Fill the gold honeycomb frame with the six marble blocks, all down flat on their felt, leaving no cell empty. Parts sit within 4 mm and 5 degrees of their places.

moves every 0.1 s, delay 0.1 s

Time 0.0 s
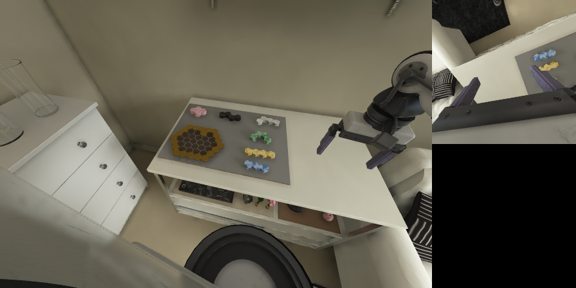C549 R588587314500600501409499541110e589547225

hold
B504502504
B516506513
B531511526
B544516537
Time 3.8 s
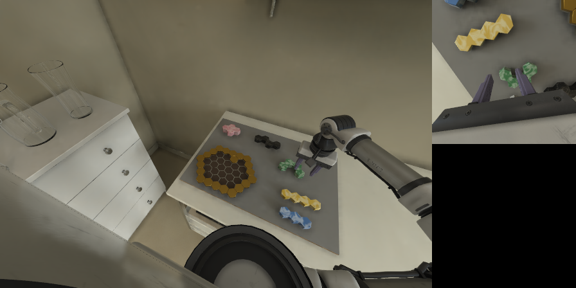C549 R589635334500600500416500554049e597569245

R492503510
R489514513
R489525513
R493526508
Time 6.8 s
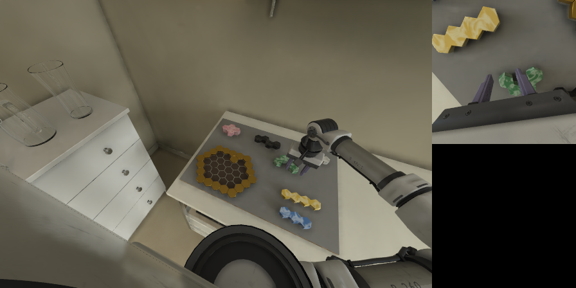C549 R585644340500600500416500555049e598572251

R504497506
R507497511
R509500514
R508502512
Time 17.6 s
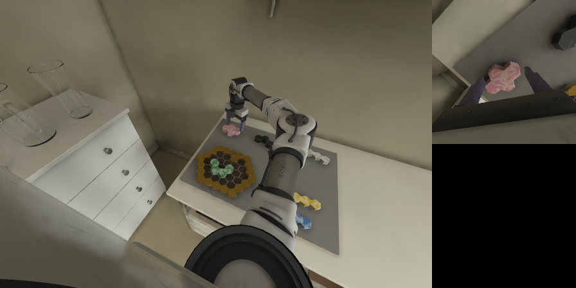C549 R528645411500600500566500425085e554574325

R500512500
R500508500500500500460
R500505500500500500460
R500503500500500500460
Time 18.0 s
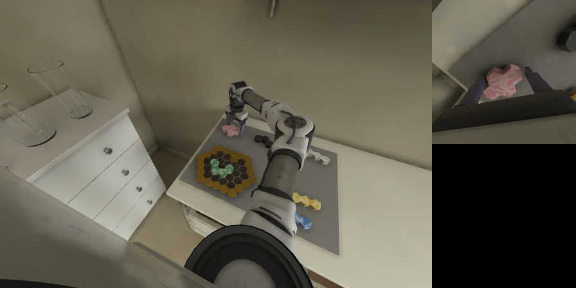C549 R528649411500600500566500425085e553577325

R500501500500500500460
R500500500500500500490
R500500500500500500490
R500500500500500500490
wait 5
R500495500
R500488499
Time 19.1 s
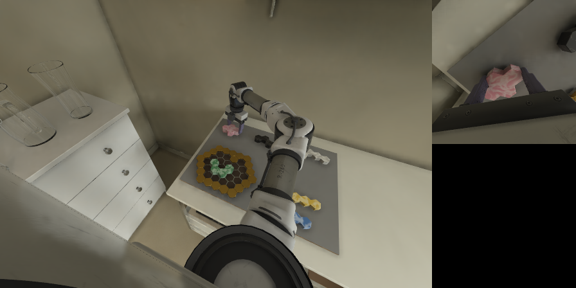C549 R528650411500600500566500425071e553577325

R498477493
R495470484500499500500
R489472469500495501500
R483480455500489501500
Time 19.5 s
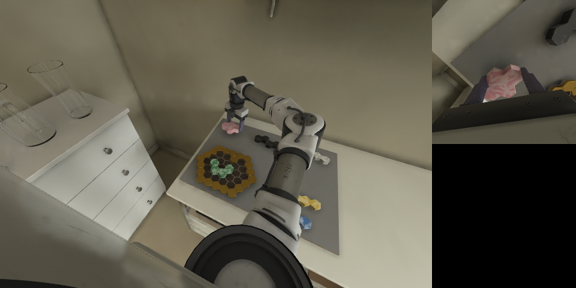C549 R527641407501600500567500426071e557572323

R480490447500486501500
R479495445500484500500e528492475
R480499445499484500500e524496477
R481501448499485501500e519495480
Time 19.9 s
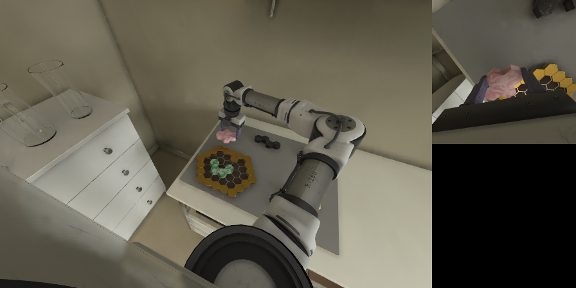C549 R518637385501600501581500441071e569566313

R484504456499488501500e514495484
R487505465500491501500e510500489
R491507478e506502494
R495507488
